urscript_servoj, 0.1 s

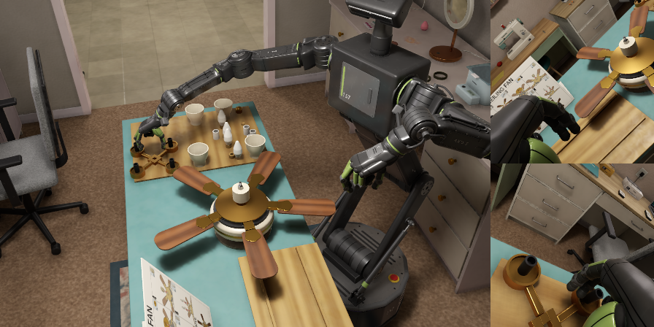R joints 73 47 -82 47 57 -51 49, 634 -512 86, 0 0 -100, 79 -62 0, 69, tips 15 5 124, 24 89 126, 6 89 126, -10 40 66, -21 39 59. L joints 120 77 -93 104 107 -77 -5, 433 346 368, 0 -1 -100, -82 57 -1, 49, tips 15 -15 124, 24 -78 125, 6 -79 126, -9 -40 66, -22 -39 60. Torso joints 459. Base. Camera 1210 956 1220, -44 -64 -63, -81 59 -4
servoj([1.2761, 0.8276, -1.4378, 0.8147, 1.0028, -0.8941, 0.8614]) # right
rq_move(72) # right
set_thumb([0.015, 0.005, 0.124]) # right
set_index([0.024, 0.089, 0.126]) # right
set_middle([0.006, 0.089, 0.126]) # right
set_ring([-0.010, 0.040, 0.066]) # right
set_little([-0.021, 0.039, 0.059]) # right
servoj([2.0902, 1.3475, -1.6251, 1.8085, 1.8647, -1.3388, -0.0929]) # left
rq_move(126) # left
set_thumb([0.015, -0.015, 0.124]) # left
set_index([0.024, -0.078, 0.125]) # left
set_middle([0.006, -0.079, 0.126]) # left
set_ring([-0.009, -0.040, 0.066]) # left
set_little([-0.022, -0.039, 0.060]) # left
set_torso([0.459])
set_base([0.000, 0.000, 0.0000])

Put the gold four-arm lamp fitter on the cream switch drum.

servoj([1.2699, 0.8216, -1.4371, 0.8044, 1.0023, -0.8859, 0.8600]) # right
set_thumb([0.015, -0.014, 0.124]) # left
set_little([-0.021, -0.039, 0.059]) # left
